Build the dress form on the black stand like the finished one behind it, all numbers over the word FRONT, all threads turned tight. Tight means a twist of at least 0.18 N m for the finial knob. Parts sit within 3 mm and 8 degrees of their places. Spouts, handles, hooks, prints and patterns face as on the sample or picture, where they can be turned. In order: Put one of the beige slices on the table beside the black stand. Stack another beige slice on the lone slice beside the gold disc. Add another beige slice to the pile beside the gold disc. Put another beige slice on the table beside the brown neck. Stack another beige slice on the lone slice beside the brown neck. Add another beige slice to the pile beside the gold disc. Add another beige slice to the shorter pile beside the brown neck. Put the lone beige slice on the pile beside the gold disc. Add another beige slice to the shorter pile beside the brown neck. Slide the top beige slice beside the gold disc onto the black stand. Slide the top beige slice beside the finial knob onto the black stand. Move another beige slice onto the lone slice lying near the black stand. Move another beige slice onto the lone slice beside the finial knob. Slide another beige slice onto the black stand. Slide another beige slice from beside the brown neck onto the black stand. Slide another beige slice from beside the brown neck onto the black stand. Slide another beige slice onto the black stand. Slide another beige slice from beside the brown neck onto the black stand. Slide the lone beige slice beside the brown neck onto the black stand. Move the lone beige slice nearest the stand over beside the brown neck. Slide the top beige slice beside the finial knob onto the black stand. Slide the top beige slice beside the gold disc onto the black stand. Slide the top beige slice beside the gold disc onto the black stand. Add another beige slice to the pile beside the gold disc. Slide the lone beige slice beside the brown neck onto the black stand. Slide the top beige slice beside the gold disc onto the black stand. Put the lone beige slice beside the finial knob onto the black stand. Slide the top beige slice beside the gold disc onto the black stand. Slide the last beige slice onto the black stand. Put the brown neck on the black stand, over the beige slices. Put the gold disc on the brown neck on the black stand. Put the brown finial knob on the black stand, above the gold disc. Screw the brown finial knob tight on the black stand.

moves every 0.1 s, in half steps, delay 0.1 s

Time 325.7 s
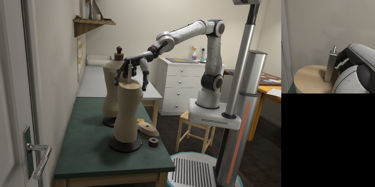C518 R495570489489589456401488500079t522498676i521632678m509564589r486561579l467560572e615497583

R503476510t500494500i500507500m500499504r499499502l502498503
R506456517499500502500t500488500i500511500m500499508r500495505l501499504
R514442544503500503500t500489499i501511499m500499508r500498508l501499506
R520442572506500502500m500500509r500499505l502496506
R526450589506500502500t500499500m500499508r500500504l502497505
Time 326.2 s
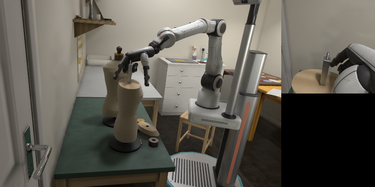C518 R496563494487589455401486501095t522487676i521644677m509563596r486557584l468558576e619496587

R528462596506502500500m500499507r500501505l501499505
R529470599508502501500r500501505l500501504
R530470601508502501500r500500503l500500503
R530470601507502503500r500499502l500500502
R530470601510502502500r500499502
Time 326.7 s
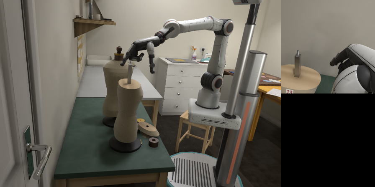C518 R503552519485590460401484501097t522486676i522646677m509562605r486558592l470556584e636495598

R526474602510502502500
R519478603510502502500
R511488607511502500500
R502496608511504500500
R495514605511504500500
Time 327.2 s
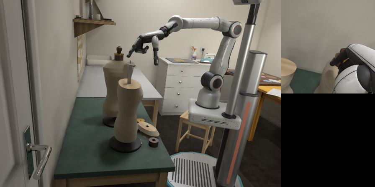C518 R508546546482593467402481502097t522486676i522646677m509562605r486557594l469556585e651497601

R486528601511502498500
R476548592512502496500
R472564581512502496500
R468574569510500495500
R465578564511500493500
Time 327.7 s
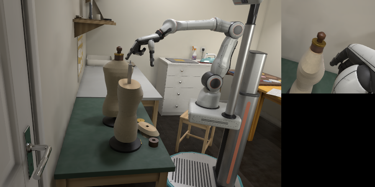C518 R504556572483595475402483502097t522486676i522646677m509562605r486557594l469556585e651496596

R465584559511500493500
R466582558508500495500
R467582558508500495500
R469582559510500495500
R469582559510498497500
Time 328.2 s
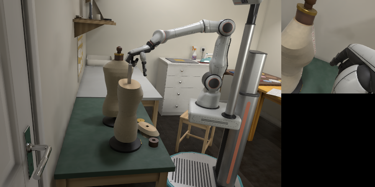C518 R495578588490598483401489499097t522486676i522646677m509562605r486557594l469556585e634494595

R469582559508498496500
R469582559508500496500
R470584557510500497500
R470584557510500497500
R471584555508500496500
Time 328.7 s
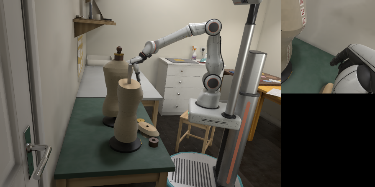C518 R487601604494599490400494497097t522486676i522646677m509562605r486557594l469556585e615496599

R470584557508498496500
R471584555510498497500
R471584553509500499500
R473582550507500498500
R479572539507500498500
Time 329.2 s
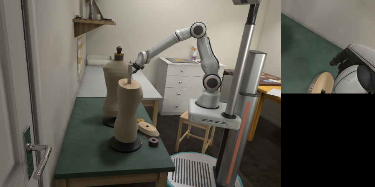C518 R480622618499600496400499495097t522486676i522646677m509562605r486557594l469556585e595503606

R486556527
R493538512504500501500
R498524506
R500512500
hold
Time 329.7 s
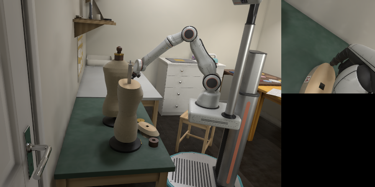C518 R475639626501600500400501494097t522486676i522646677m509562605r486557594l469556585e585509610

hold
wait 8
Ri500501500
Rt500493497i501510496m499503510r500500503
Rt498480491i503521489m498523537r498507528l501497512
Rt498470482i506532477m497572553r495546560l498515548
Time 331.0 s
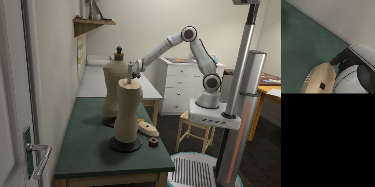C518 R475639626501600500400501495102t522483675i522650676m508563611r486557596l469556585e585509610

Rt498470479i507528476m498604536r495604554l491571562
Rt497480483m499596506r497613521l484620521
Rt501491490i503508490r501577493l484604485
Rt502497495m500522491r502529489l495555467
Rm500508496r501514492l501515484
